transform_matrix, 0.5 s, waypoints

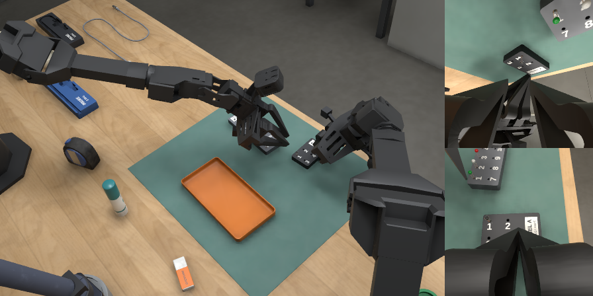R 532 -130 32, 4 58 -81, 100 -8 0, 0. L 483 -79 70, 41 -61 -67, 82 57 -2, 23. Camera -20 -423 726, 46 49 -74, 64 -76 -10
right matrix: 0.064 0.997 0.042 0.532 0.810 -0.077 0.581 -0.130 0.582 -0.003 -0.813 0.032; gripper: 0.000
left matrix: -0.401 0.818 0.412 0.483 0.543 0.574 -0.613 -0.079 -0.738 -0.022 -0.674 0.070; gripper: 0.023

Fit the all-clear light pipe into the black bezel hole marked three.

right matrix: 0.065 0.997 0.042 0.539 0.811 -0.077 0.580 -0.131 0.582 -0.004 -0.813 0.025
left matrix: -0.403 0.818 0.411 0.491 0.541 0.575 -0.614 -0.088 -0.738 -0.025 -0.674 0.058
